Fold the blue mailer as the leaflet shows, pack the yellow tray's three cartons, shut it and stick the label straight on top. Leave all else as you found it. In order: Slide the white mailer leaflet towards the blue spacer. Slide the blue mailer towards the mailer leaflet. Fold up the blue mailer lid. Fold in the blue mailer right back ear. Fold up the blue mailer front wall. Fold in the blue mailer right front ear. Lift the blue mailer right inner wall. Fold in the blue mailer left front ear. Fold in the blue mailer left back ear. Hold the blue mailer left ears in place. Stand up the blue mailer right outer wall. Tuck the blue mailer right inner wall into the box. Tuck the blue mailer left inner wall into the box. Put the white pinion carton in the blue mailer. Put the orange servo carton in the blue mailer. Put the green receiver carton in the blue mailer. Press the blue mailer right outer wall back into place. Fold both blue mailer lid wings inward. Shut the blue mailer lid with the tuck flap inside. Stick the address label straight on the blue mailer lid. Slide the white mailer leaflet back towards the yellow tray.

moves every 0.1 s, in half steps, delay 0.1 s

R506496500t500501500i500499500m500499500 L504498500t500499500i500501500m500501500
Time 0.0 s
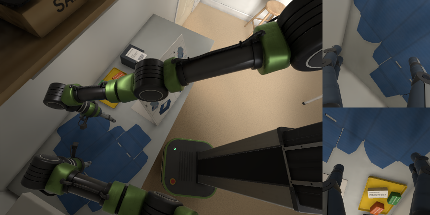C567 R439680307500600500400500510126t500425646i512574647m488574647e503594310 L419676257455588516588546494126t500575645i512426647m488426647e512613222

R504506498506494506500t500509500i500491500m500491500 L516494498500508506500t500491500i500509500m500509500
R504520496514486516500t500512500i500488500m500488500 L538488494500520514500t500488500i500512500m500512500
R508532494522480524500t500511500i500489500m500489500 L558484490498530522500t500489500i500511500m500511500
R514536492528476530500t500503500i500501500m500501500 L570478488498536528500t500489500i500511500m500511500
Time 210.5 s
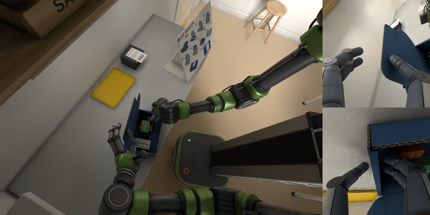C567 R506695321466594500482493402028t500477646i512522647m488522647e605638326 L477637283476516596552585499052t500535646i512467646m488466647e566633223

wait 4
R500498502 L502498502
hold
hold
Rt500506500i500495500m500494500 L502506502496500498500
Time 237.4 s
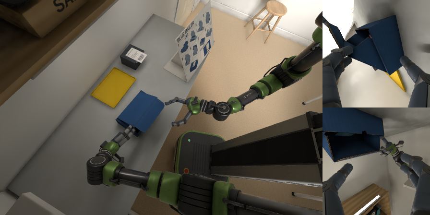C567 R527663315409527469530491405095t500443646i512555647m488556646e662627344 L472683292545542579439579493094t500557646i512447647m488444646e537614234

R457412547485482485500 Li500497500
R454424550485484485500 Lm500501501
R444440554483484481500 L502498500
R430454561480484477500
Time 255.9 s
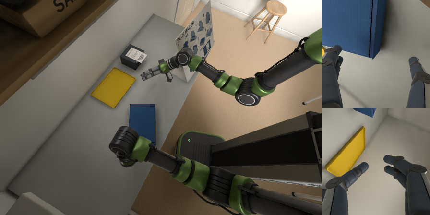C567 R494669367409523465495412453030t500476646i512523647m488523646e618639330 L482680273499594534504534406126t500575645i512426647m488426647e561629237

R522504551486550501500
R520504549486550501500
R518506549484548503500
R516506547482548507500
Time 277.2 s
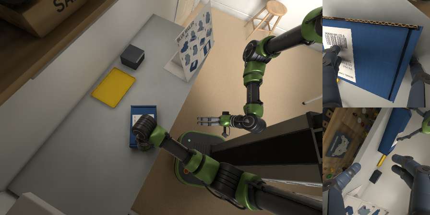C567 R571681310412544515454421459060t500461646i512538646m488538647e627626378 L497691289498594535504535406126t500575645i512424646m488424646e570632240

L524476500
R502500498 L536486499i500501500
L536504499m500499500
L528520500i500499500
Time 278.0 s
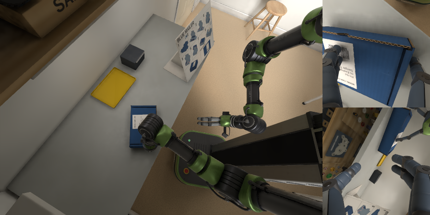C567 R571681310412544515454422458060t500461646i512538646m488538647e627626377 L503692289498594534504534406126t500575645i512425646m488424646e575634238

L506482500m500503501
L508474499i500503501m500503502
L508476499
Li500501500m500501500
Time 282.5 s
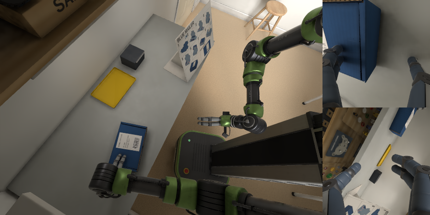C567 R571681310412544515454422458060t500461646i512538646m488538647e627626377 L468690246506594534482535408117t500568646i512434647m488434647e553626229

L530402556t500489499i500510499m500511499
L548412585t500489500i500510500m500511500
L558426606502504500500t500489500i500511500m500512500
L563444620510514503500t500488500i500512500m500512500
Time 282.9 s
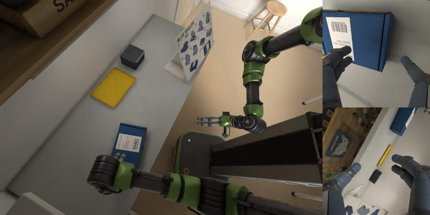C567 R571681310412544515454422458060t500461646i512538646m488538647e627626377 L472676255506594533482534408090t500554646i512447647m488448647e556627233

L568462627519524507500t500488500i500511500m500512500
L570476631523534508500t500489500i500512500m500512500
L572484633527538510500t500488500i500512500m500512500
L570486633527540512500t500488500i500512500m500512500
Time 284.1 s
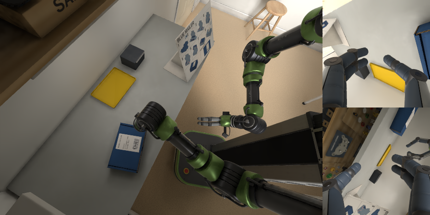C567 R571681310412544515454422458060t500461646i512538646m488538647e627626377 L502667314517579559435553446028t500522644i512477646m488477646e572633241

L570488633529540512500
L570490633529540512500
L570490633529540512500
L570490633529540512500t500501500
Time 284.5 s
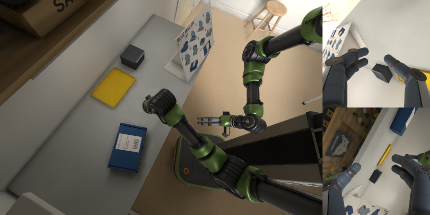C567 R571681310412544515454422458060t500461646i512538646m488538647e627626377 L513665335525572565422555469031t500524646i512477647m488477646e574632246

L570488633529540512500
L570488633527538514500
L568488633527538514500
L568488633527538514500
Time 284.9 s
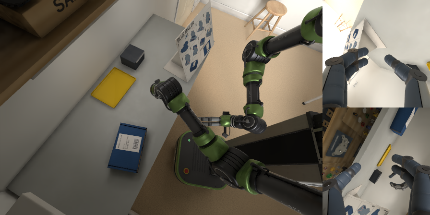C567 R571681310412544515454422458060t500461646i512538646m488538647e627626377 L525663359536563569414551498032t500525646i512476647m488477646e574629255

L568488633529540512500
L568488635529538512500
L566488627527536512500
L549490593519526511500
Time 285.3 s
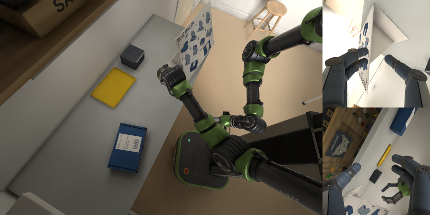C567 R571681310412544515454422458060t500461646i512538646m488538647e627626377 L534662377545557569413545520032t500525646i512476647m488477646e572624263

L528494552
hold
hold
L502498498502500500500
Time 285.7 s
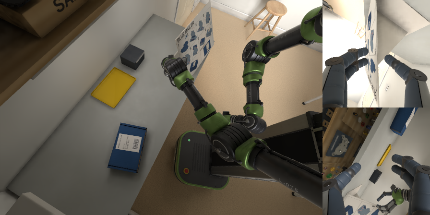C567 R571681310412544515454422458060t500461646i512538646m488538647e627626377 L540661390551553568414539534032t500525646i512476647m488477646e571619271

L502498498
hold
L502500500
L509506507
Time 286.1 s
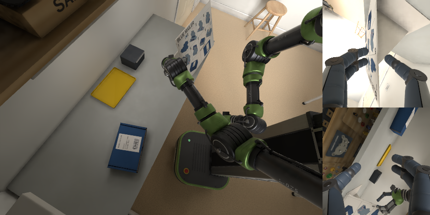C567 R571681310412544515454422458060t500461646i512538646m488538647e627626377 L540661390551553568414539534032t500525646i512476647m488477646e571619271

L517512517
L524518524
L528520528
L528522530
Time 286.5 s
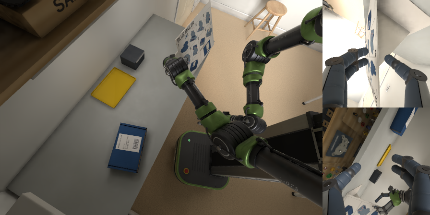C567 R571681310412544515454422458060t500461646i512538646m488538647e627626377 L543663392551553568414539534032t500525646i512476647m488477646e571618273

L528522528
L520516521
hold
hold
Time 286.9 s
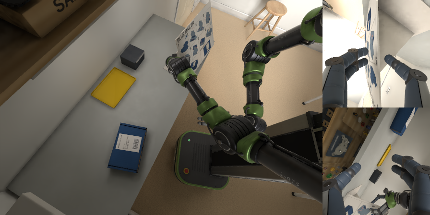C567 R571681310412544515454422458060t500461646i512538646m488538647e627626377 L546666397551553568414539534032t500525646i512476647m488477646e572615277

L504500498
hold
hold
L502498498
Lt500495500i500504500m500504500
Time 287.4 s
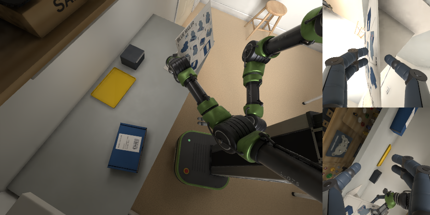C567 R571681310412544515454422458060t500461646i512538646m488538647e627626377 L547666397551553568414539534032t500525646i512476647m488477646e572615277

Lt500494500i500505500m500505500
Li500505500
Lt500494500i500505500m500505500
Lt500494500i500505500m500505500
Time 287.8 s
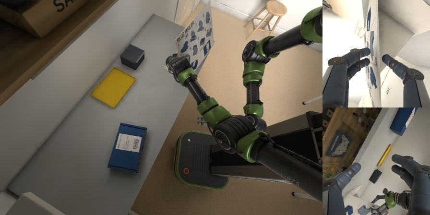C567 R571681310412544515454422458060t500461646i512538646m488538647e627626377 L547666397551553568414539534022t500520646i512481647m488481646e572615277

Lt500494500i500505500m500505500
Lt500494500i500505500m500505500
Lt500494500i500505500m500505500
Lt500494500i500505500m500505500
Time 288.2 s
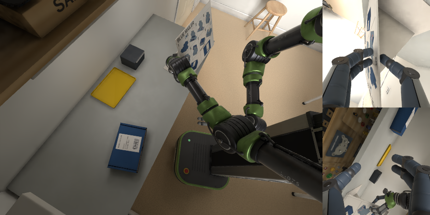C567 R571681310412544515454422458060t500461646i512538646m488538647e627626377 L547666397551553568414539534009t500513646i512486647m488487647e572615277

Lt500494500i500505500m500505500
Lt500495500i500505500m500505500
Lt500498499i500501499m500501499
Lt500493496i500505497m500505497
Lt500487493i500510495m500509495
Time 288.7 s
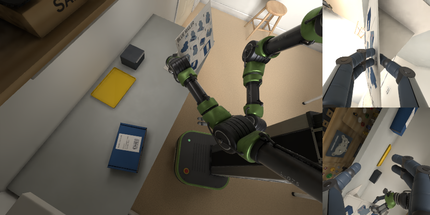C567 R571681310412544515454422458060t500461646i512538646m488538647e627626377 L547666397551553568414539534000t500507645i512490646m488491646e572615277

Lt500484491i500513494m500512494
Lt500485492i500512495m500512495
hold
hold
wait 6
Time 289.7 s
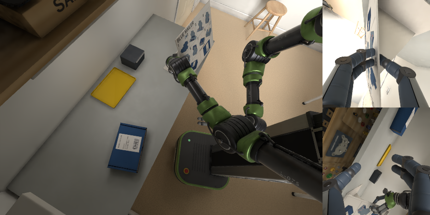C567 R571681310412544515454422458060t500461646i512538646m488538647e627626377 L547666397551553568414539534000t500506645i512491646m488491646e572615277

L500498494
L488498477
L477498458
L465496440
L459496431
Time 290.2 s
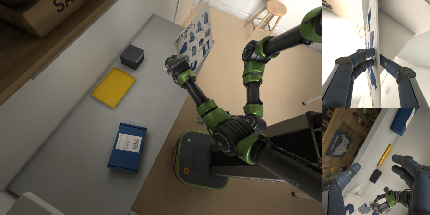C567 R571681311412544515454422458060t500461646i512538646m488538647e627626377 L545666394551553568414539534000t500506645i512491646m488491646e572617275

L457496429
L456498427
L459498429500502500500
L459498429
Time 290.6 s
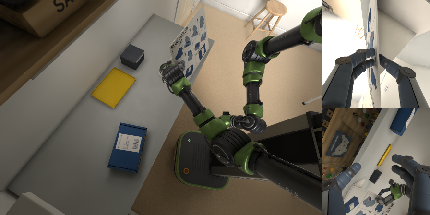C567 R571681310412544515454422458060t500461646i512538646m488538647e627626377 L537666382551553568414539534000t500506645i512491646m488491646e571623266

L459498429
L461498433
L470498448
hold
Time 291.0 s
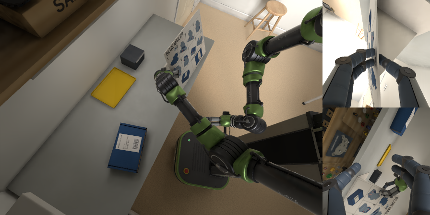C567 R571681310412544515454422458060t500461646i512538646m488538647e627626377 L531666372551553568415539534000t500506645i512491646m488492646e570625260

hold
hold
hold
hold
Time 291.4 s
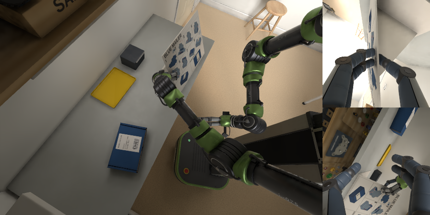C567 R571681310412544515454422458060t500461646i512538646m488538647e627626377 L530666371551553567415539534000t500506645i512491646m488492646e570626259

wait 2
L486498473
L472498450500502500500
L457498429500504500500
L452496419500506500500
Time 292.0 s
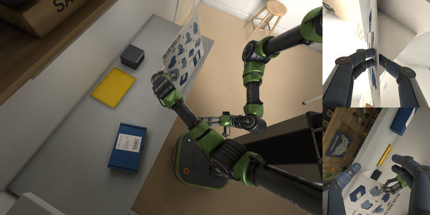C567 R571681310412544515454422458060t500461646i512538646m488538647e627626377 L528666368552553567415539534000t500506645i512491646m488492646e570626258

L450498418
L450498418500506500500
L452498417500506500500
L450496418t500486493i500513494m500510496
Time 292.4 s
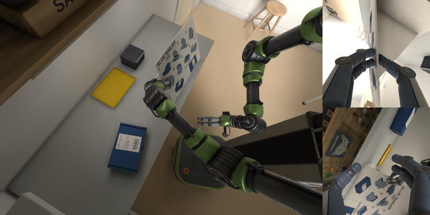C567 R571681310412544515454422458060t500461646i512538646m488538647e627626377 L520666356553553566416540536000t500506645i512491646m488492646e568628252

L450498418500506502500
L450498416
L450498416500506500500
L450498418500506500500
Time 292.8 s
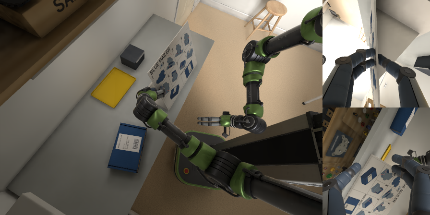C567 R571681310412544515454422458060t500461646i512538646m488538647e627626377 L512666344555553565417539539000t500506645i512491646m488492646e565628248

L450498418500506500500
L450498418
L450498418500506500500
L452498421
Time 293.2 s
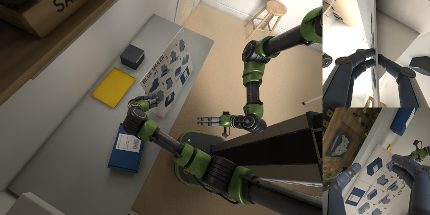C567 R571681310412544515454422458060t500461646i512538646m488538647e627626377 L504666329557553563418539541000t500506645i512491646m488492646e561628243

L465498440
hold
L495498484500502502500
hold
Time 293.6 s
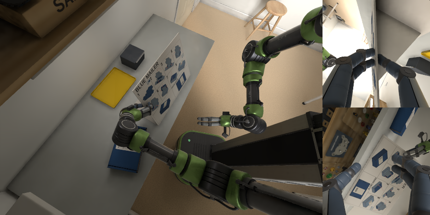C567 R571681310412544515454422458060t500461646i512538646m488538647e627626378 L498666321558552562419540543000t500506645i512491646m488492646e558627241

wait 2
Lt500490495i500511495m500507497
Lt500496498i500504498m500502499
Lt500501500i500499500m500499500
Lt500502500i500498500m500498500
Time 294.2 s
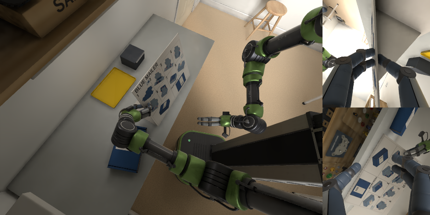C567 R571681310412544515454422458060t500461646i512538646m488538647e627626377 L498666321558553562419539543000t500507645i512490647m488491646e558627241

Lt500503500i500497500m500497500
Lt500504500i500496500m500496500
Lt500514500i500488500m500487501
L502498498t500516500i500487500m500486501
Li500490500
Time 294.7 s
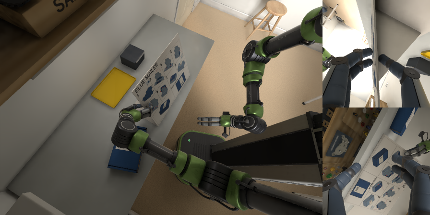C567 R571681310412544515454422458060t500461646i512538646m488538647e627626377 L498666321558553562419539543017t500516645i512482647m488484646e558627241

Lt500507500
Lm500497500
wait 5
L500496496
L489486485
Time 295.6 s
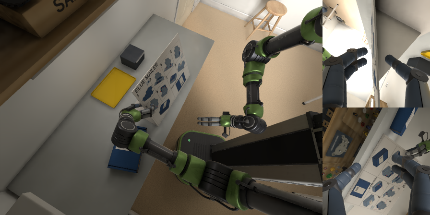C567 R571681310412544515454422458060t500461646i512538646m488538647e627626377 L498666321558553562419539543035t500526645i512475647m488475647e558627241

L474474470
L463464459
L462460451
L480464441500494500500
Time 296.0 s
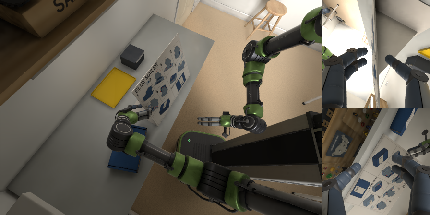C567 R571681310412544515454422458060t500461646i512538646m488538647e627626377 L494663317558553562419539543035t500526645i512475647m488475647e556626240

L507470429500488500500
L548482414500478500500
L581488402500472500500
L604496394500466498500
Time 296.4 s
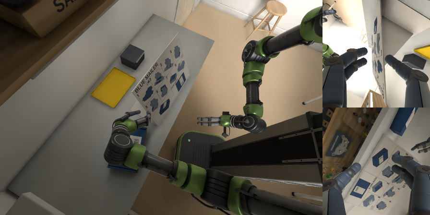C567 R571681310412544515454422458060t500461646i512538646m488538647e627626378 L495659306553553566416539537035t500526645i512475647m488475647e559629236

L614496391502464498500
L616498391502464498500
L611498396502466500500
L583498424500476500500
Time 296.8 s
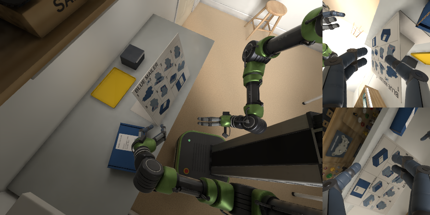C567 R571681310412544515454422458060t500461646i512538646m488538647e627626377 L514658287538553576410539518035t500526645i512475647m488475647e591639223

L549498456
L521498482
hold
hold
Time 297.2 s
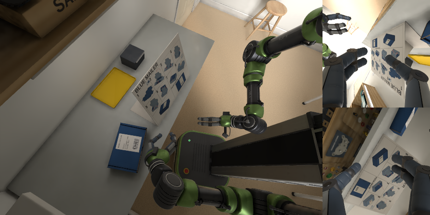C567 R571681310412544515454422458060t500461646i512538646m488538647e627626377 L520658282534553578409539513035t500526645i512475647m488475647e600639221

hold
hold
hold
hold
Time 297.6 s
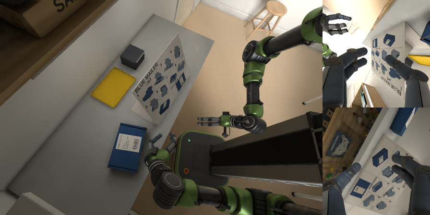C567 R571681310412544515454422458060t500461646i512538646m488538647e627626377 L520658282534553578409539513035t500526645i512475647m488475647e600639221

hold
hold
hold
hold
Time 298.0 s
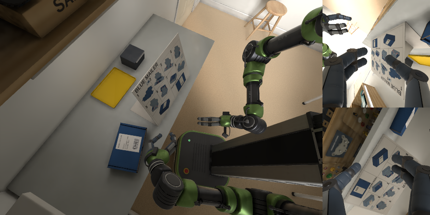C567 R571681310412544515454422458060t500461646i512538646m488538647e627626377 L520658282534553578409539513035t500526645i512475647m488475647e600639221

hold
hold
hold
hold
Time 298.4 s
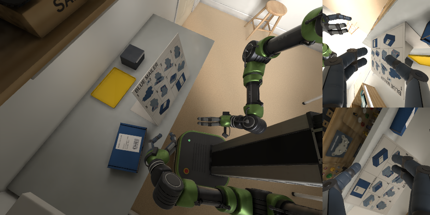C567 R571681310412544515454422458060t500461646i512538646m488538647e627626377 L520658282534553578409539513035t500526645i512475647m488475647e600639221

done
